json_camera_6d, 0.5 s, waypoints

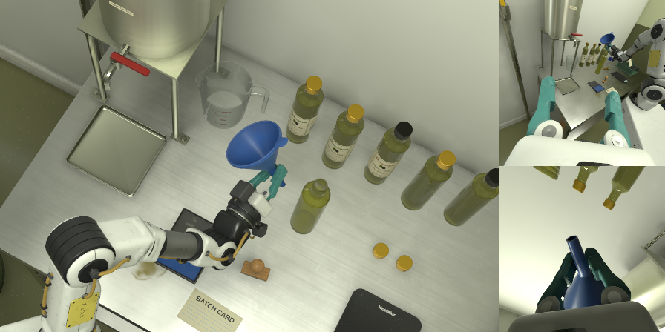R 51 9 1603, 59 -76 27, -63 -23 74, 10. L -719 7 1442, 91 -28 32, 37 88 -29, 72. Camera 2748, 7 -34 -94
{"right": {"position": [0.051, 0.009, 1.603], "rotation": [0.501, 0.607, 0.617, -0.631, -0.231, 0.740], "gripper": 0.010}, "left": {"position": [-0.719, 0.007, 1.442], "rotation": [0.194, -0.385, -0.902, 0.375, 0.879, -0.294], "gripper": 0.072}}

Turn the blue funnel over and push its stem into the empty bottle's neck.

{"right": {"position": [0.103, 0.017, 1.594], "rotation": [0.214, 0.484, 0.848, -0.749, -0.476, 0.461], "gripper": 0.000}, "left": {"position": [-0.719, 0.007, 1.442], "rotation": [0.194, -0.384, -0.903, 0.375, 0.879, -0.293], "gripper": 0.072}}
